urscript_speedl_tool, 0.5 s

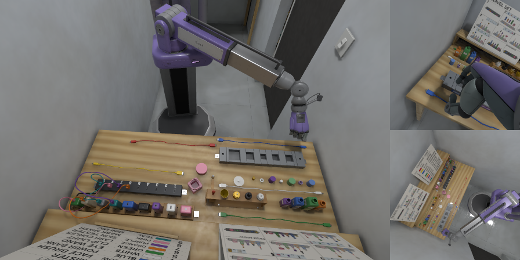R 492 788 483, 24 97 -3, -11 0 -99, 12, tips 17 26 104, 17 70 106, 6 36 87, -9 31 78, -18 32 70. Base. Camera 891, -2 83 55, 100 2 0

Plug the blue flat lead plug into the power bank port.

speedl(in_tool([-0.004, 0.001, -0.004, 0.00, 0.00, 0.00]), a=5)
rq_move(221)
set_thumb([0.000, 0.000, 0.000])
set_index([0.000, 0.000, 0.000])
set_middle([0.000, 0.000, 0.000])
set_ring([0.000, 0.000, 0.000])
set_little([0.000, 0.000, 0.000])
set_base([0.036, 0.091, 0.001])
